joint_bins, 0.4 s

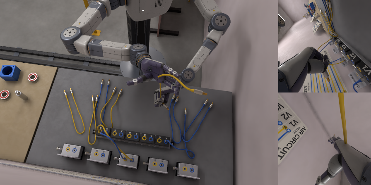R joints 101 47 -87 98 -19 -49 0, 719 -250 556, 68 -55 48, 56 82 13, 96, tips 15 -36 107, 21 129 108, 4 130 109, -12 130 105, -30 124 85. L joints 82 10 -100 66 6 14 -4, 685 -179 174, 81 -54 -23, 56 83 2, 0, tips 34 -65 102, 20 -42 64, 5 -40 64, -10 -38 58, -21 -38 55. Torso joints 709. Base. Camera 962 -377 1184, -36 12 -92, 34 94 -1

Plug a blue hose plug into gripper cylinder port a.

136 127 124 125 133 130 128 255 128 128 128 128 128 128 128 128 128 128 128 128 128 128 128 128 128 128 128 128 128 128 0 129 128 128 128 128 128 128 128 128 128 128 128 128 129 128 128 128 128 128
